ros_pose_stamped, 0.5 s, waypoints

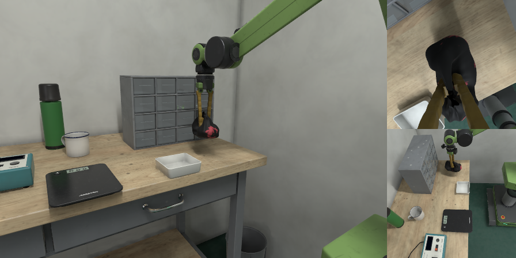R 105 -694 1023, -1 0 -100, -95 31 1, 1. Camera 617 51 1211, -51 -83 -23, -85 53 1
pose: {position: {x: 0.1053, y: -0.6940, z: 1.0226}, orientation: {x: 0.588, y: -0.809, z: -0.001, w: 0.005}}
gripper: {position: 0.0013}

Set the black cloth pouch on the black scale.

pose: {position: {x: 0.2861, y: -0.6653, z: 1.0281}, orientation: {x: 0.587, y: -0.809, z: -0.001, w: 0.005}}
gripper: {position: 0.0000}
